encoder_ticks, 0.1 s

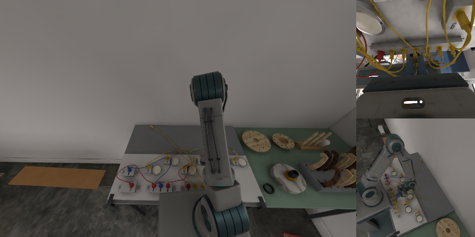R joints -10 39 -23 137 11 50 -19, 241 -52 95, -67 6 -74, -9 -100 0, 11. Torso joints 569. Base. Camera 6 144 785, 72 -5 -69, -7 -100 0
1939,2491,1787,3603,2171,2613,1826,11,569,0,0,2048

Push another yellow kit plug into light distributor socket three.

1943,2494,1792,3634,2176,2578,1820,0,569,0,0,2048
